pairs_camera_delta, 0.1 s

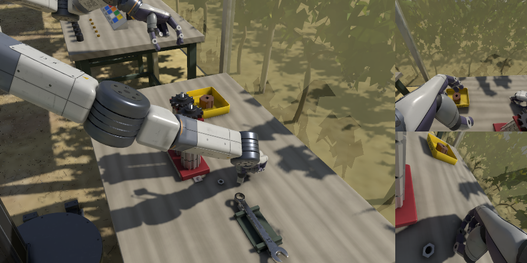R 139 136 946, -2 80 60, 43 -54 72, 5, tips 18 32 106, 18 60 108, 6 44 69, -10 40 61, -21 40 55. L -92 -279 997, 35 93 15, -78 37 -50, 69, tips 15 -5 124, 24 -89 126, 6 -89 125, -10 -40 66, -21 -39 59. Base. Camera 677, 1 -79 -61

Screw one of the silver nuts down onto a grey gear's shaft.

R: position x=+0 y=-3 z=-2 rotation rx=+0.0 ry=-0.2 rz=-0.1 grip=-5 thumb thumb_x=+0 thumb_y=+7 thumb_z=-3 index index_x=+1 index_y=-8 index_z=-4 middle middle_x=+0 middle_y=+0 middle_z=-3 ring ring_x=+0 ring_y=+0 ring_z=-2 little little_x=+0 little_y=+0 little_z=-2 | L: grip=-1 thumb thumb_x=+0 thumb_y=+0 thumb_z=+0 index index_x=+0 index_y=+0 index_z=+0 middle middle_x=+0 middle_y=-1 middle_z=+0 ring ring_x=+0 ring_y=+0 ring_z=+0 little little_x=+0 little_y=+0 little_z=-1 | base forward=+0 left=+0 turn_left=+0.0
